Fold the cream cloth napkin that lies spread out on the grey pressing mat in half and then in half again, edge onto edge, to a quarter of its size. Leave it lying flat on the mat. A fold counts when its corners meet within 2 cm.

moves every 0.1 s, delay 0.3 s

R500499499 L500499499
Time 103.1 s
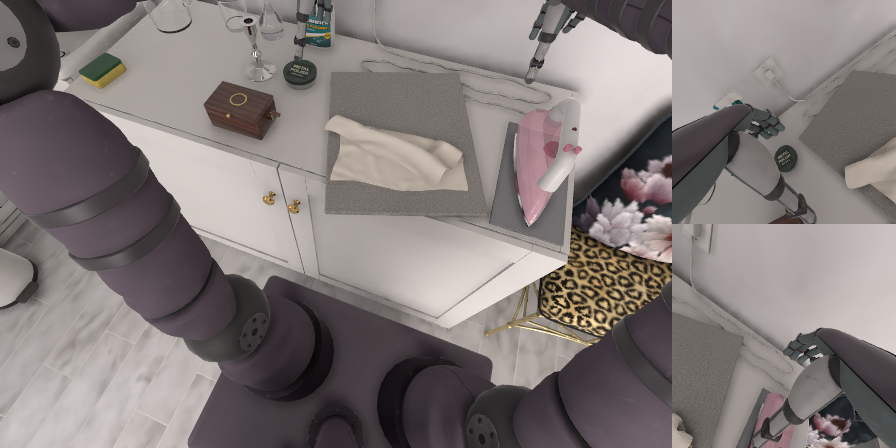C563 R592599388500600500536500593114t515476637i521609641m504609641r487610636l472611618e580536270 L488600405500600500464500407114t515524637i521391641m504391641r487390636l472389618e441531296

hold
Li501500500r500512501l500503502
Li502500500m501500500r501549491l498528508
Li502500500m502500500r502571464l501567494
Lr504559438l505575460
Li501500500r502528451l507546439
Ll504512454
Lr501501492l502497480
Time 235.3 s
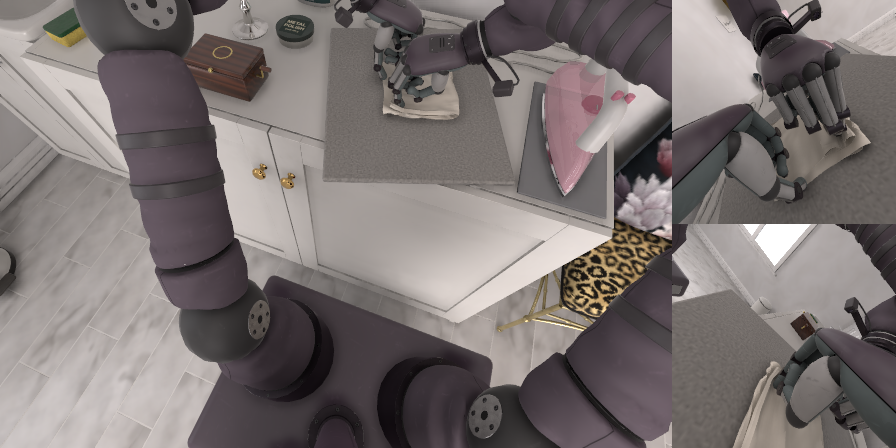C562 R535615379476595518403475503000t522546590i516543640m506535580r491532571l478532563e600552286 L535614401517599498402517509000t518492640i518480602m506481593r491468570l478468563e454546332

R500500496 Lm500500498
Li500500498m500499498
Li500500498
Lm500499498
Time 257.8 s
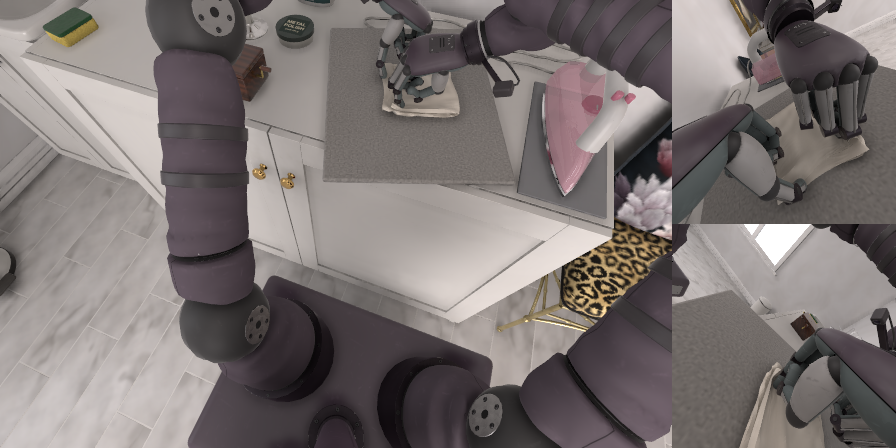C562 R535615380477595519403476503000t522546590i516543641m506535580r491532571l478532563e601552286 L536615402499598482400501509005t517493640i518473577m505474577r491468570l478468563e464552340

R500501497
R500500495
R500500494
R500500494
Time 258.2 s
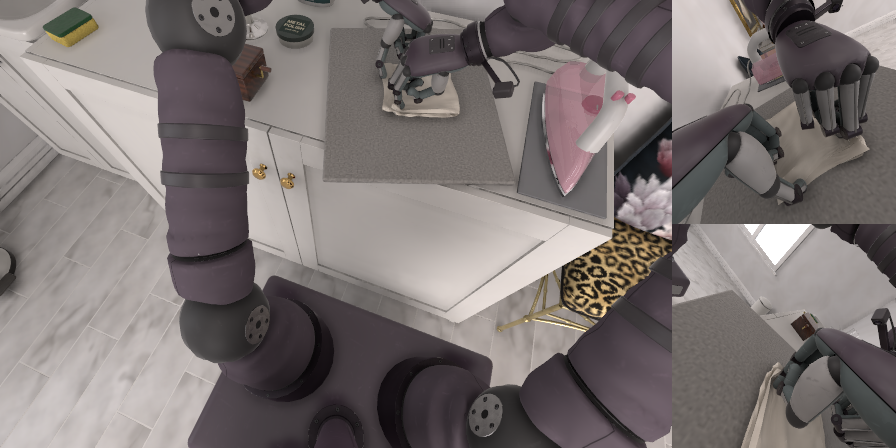C562 R535615379477595519403476503000t522546590i516543641m506535580r491532571l478532563e601552286 L536615402499598482400501509005t517493640i518473577m505474577r491468570l478468563e464552340

hold
Ri500499500
hold
hold
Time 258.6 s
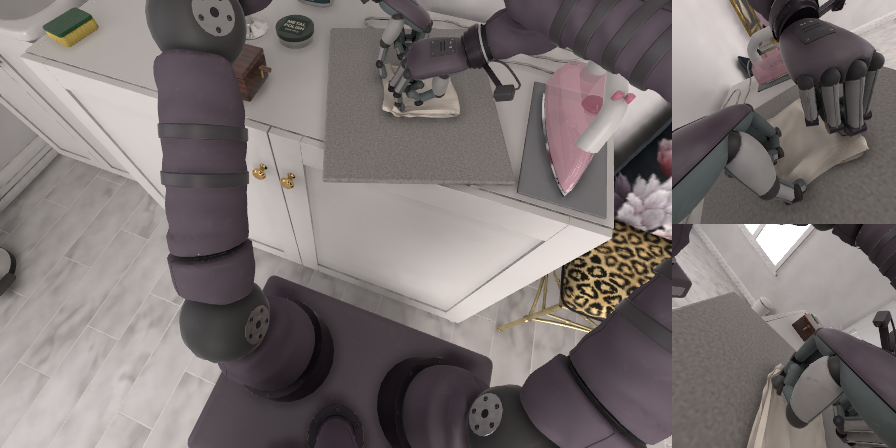C562 R535615378477595519403476503000t522546590i516543641m506535580r491532571l478532563e601552285 L536615402499598482400501509005t517493640i518473577m505474577r491468570l478468563e464552340

R499496499
R499491499
R499481499i500500499 L500499499
R501472498 L500496499
R508464496i500501500 L498491499
R516461493 L497485500
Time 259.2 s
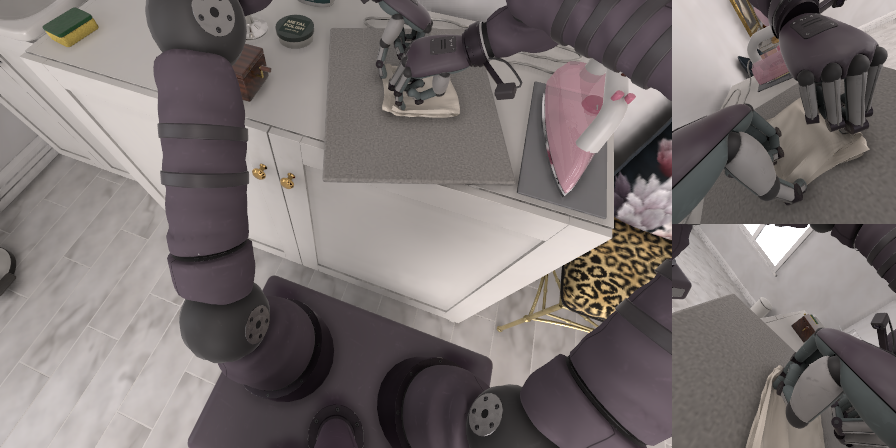C562 R535611378477595519403476503000t522546590i516542640m506535580r491532571l478532563e601551284 L536615402499598482400501509006t517494640i518473577m505474577r491468570l478468563e464552339

R524466489 L496478503
R530473486 L497473508
R536478483 L499474517
R538478482 L501477525
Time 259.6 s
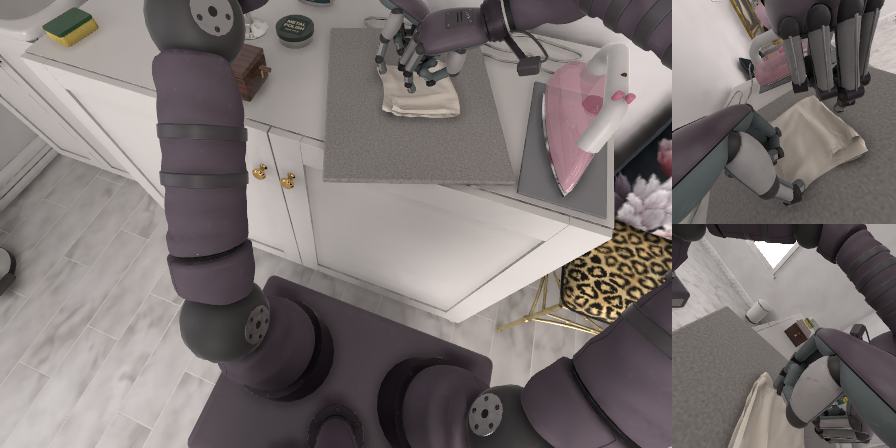C562 R541599375477595519403476503000t522546590i516543640m506535580r491532571l478532563e601547280 L535610403499598482400501509005t515493640i518473577m505474577r491468570l478468563e464551339

R535480483 L502484528
R529484486 L503489526
R522487489 L502494521
R516490491 L502497514
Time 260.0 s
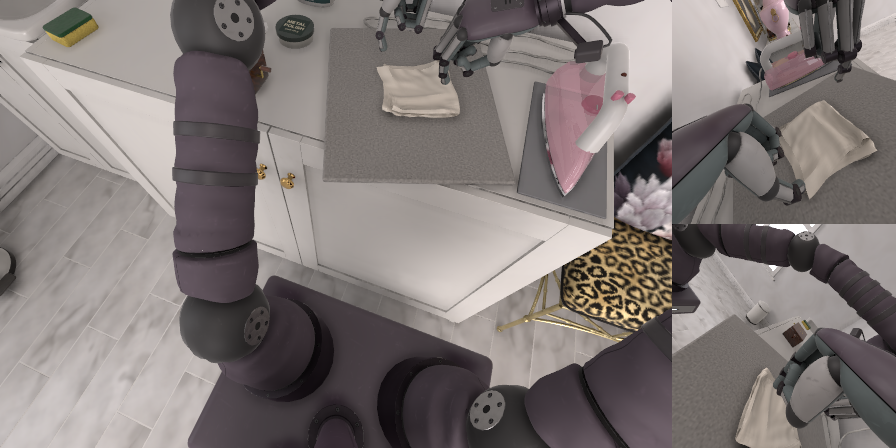C562 R553592370476595519403475503000t522546590i516543640m506535580r491532571l478532563e603545272 L535602410500598482400501510005t515493640i518473577m505474577r491468570l478468563e472557344

R509493494 L500499507
hold
R500499499
hold
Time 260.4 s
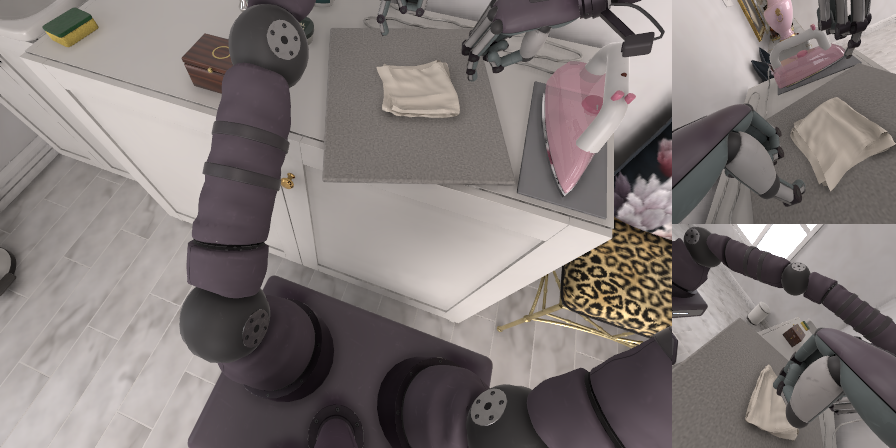C562 R560588367476595519403475503000t522546590i516543640m506535580r491532571l478532563e604544268 L536601417500598482400501509005t515493640i518473577m505474577r491468570l478468563e482567348

hold
L505501492
L511504485
L516507476
L519511472
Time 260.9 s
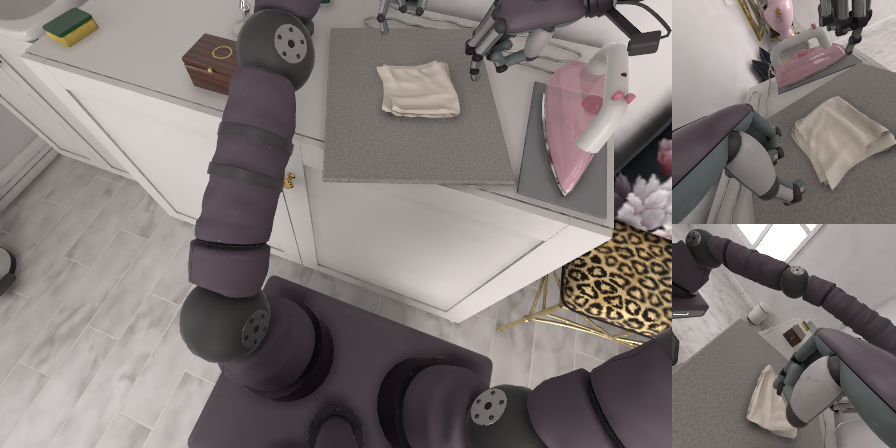C562 R560588367477595519403476503000t522546590i516543640m506535580r491532571l478532563e604544268 L536601417499598482400501510005t515493640i518473577m505474577r491468570l478468563e481566348

L520514471
L519516472
L515516477
L511516483
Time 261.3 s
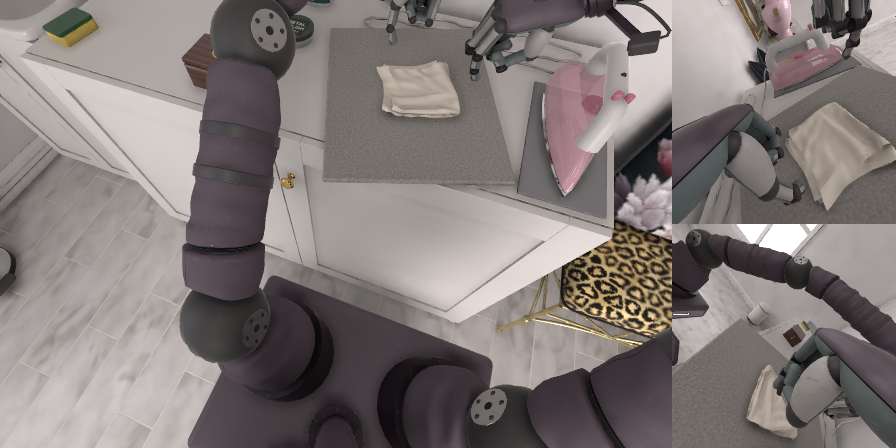C562 R560588367477595519403476503000t522546590i516543640m506535580r491532571l478532563e604544268 L543605408499598482400501509005t515493640i518473577m505474577r491468570l478468563e475557343

L506515490
L503513494
L501510497
L501507499
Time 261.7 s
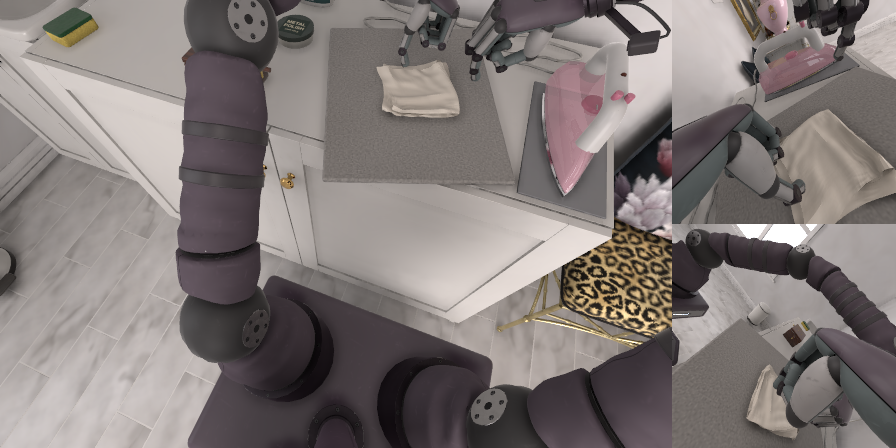C562 R560588367477595519403476503000t522546590i516543640m506535580r491532571l478532563e604544269 L548611401499598482400501510005t515493640i518473577m505474577r491468570l478468563e472554341

L504505500
L506502500
L508500499
L508499499
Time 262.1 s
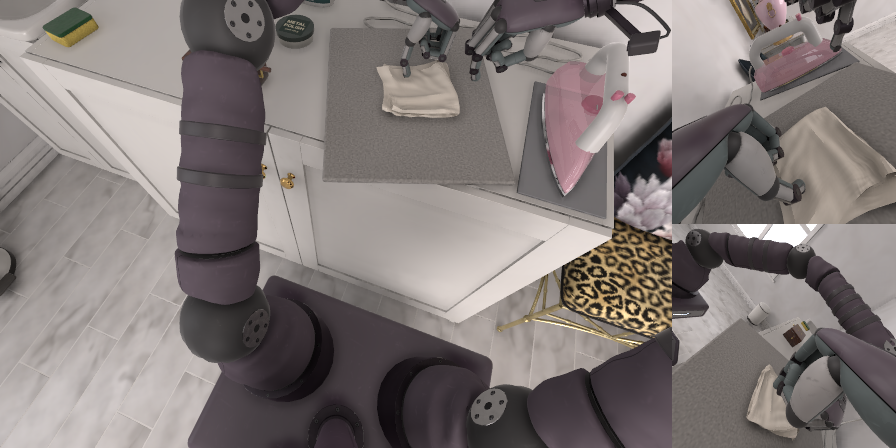C562 R560588367477595519403476503000t522546590i516543640m506535580r491532571l478532563e604544268 L549615401499598482400501509005t515493640i518473577m505474577r491468570l478468563e472554341

L507499499
L506499500
hold
L502500499
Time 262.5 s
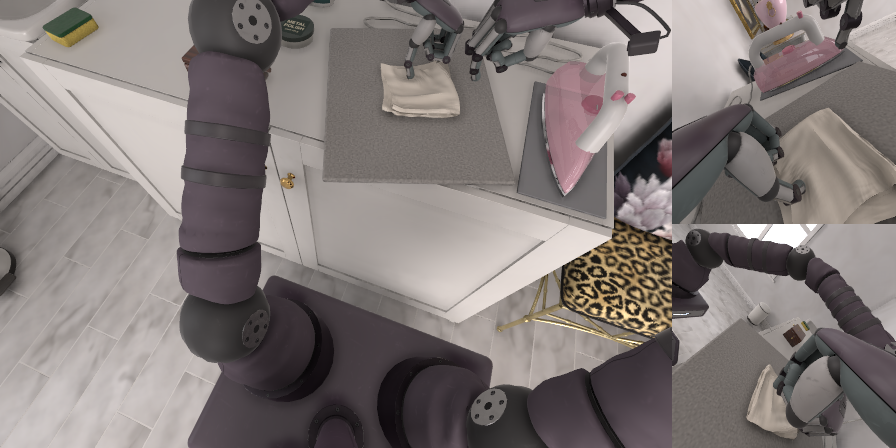C562 R560588367477595519403476503000t522546590i516543640m506535580r491532571l478532563e604544268 L551615401499598482400501510006t515494640i518473577m505474577r491468570l478468563e474555342

hold
hold
hold
L501499499
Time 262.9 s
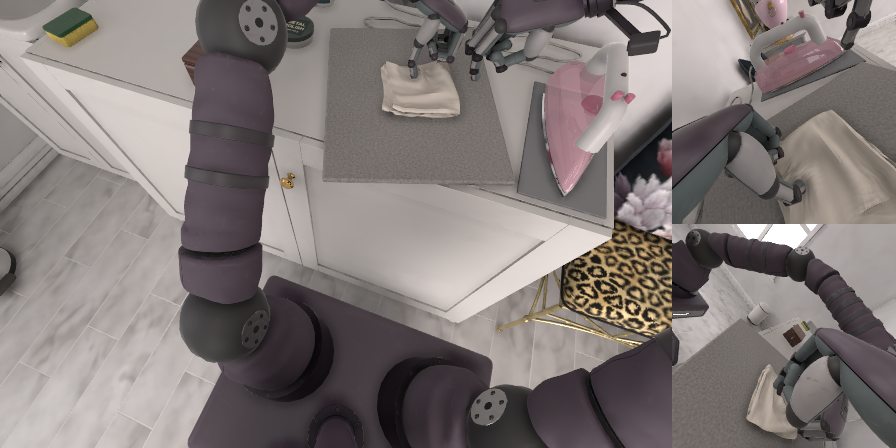C562 R560588367477595519403476503000t522546590i516543640m506535580r491532571l478532563e604544268 L553615401499598482400501509006t515494640i518473577m505474577r491468570l478468563e475556342

L503499499
L504499499
L504499500
L502496500
L501493499
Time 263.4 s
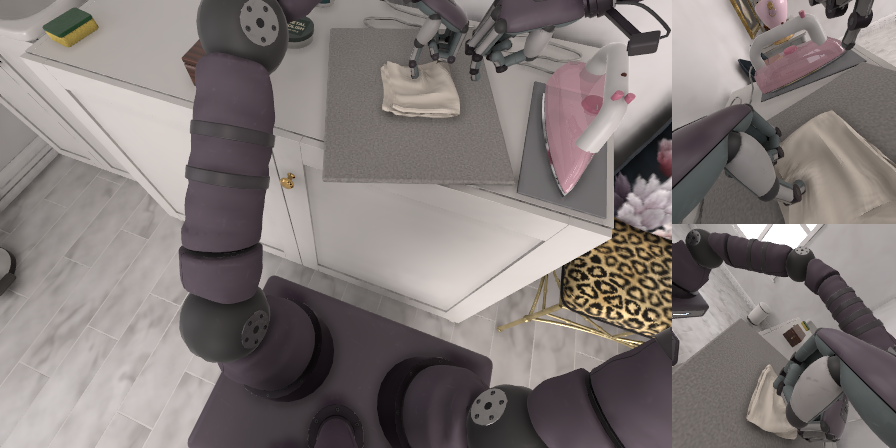C562 R560588367477595519403476503000t522546590i516543640m506535580r491532571l478532563e604544269 L553615401499598482400501510006t515494640i518473577m505474577r491468570l478468563e476556342

L501488499
L500483500
L495477503
L488473508
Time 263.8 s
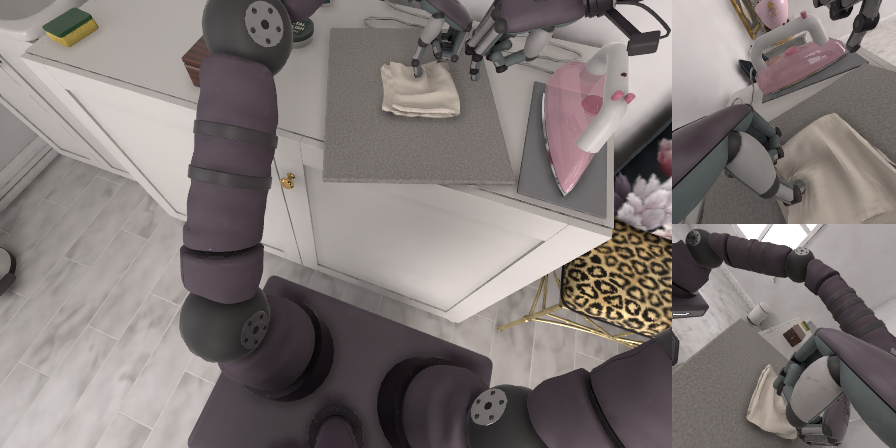C562 R560588367477595519403476503000t522546590i516543640m506535580r491532571l478532563e604544268 L555613401499598482400501509005t515493640i518473577m505474577r491468570l478468563e477556342

L476474517
L466480526
L462488530
L463493528
